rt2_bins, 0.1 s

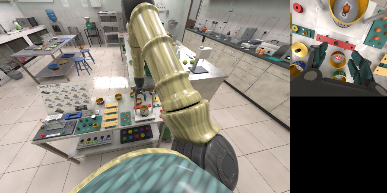R 647 -455 125, -2 0 -100, 50 87 -1, 70. Base. Head -41 44. Camera 113 -54 802, 55 -47 -69, -65 -76 0

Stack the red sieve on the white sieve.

0 139 125 118 128 128 128 36 128 128 128 128 128
